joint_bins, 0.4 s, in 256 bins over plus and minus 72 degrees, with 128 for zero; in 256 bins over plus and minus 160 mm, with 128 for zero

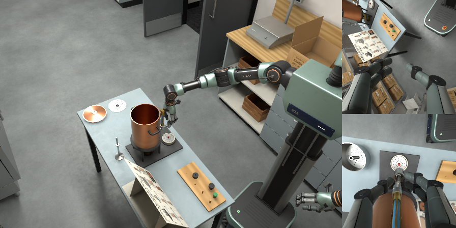R joints 7 57 55 59 -78 -119, 374 -678 991, 0 1 -100, 1 100 1, 23, tips 0 -21 146, 12 20 146, -12 19 147. L joints 5 37 131 69 -97 -23, 419 193 1208, 22 -53 -82, -42 70 -57, 28, tips 0 23 145, 12 -22 147, -12 -22 146. Torso joints 932. Base. Camera 1246 203 2363, -49 -48 -73, -73 68 3

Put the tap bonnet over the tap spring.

121 137 139 138 125 135 47 128 128 128 128 128 128 128 128 128 128 128 128 128 128 128 58 128 128 128 128 128 128 128 128 128 128 128 128 128
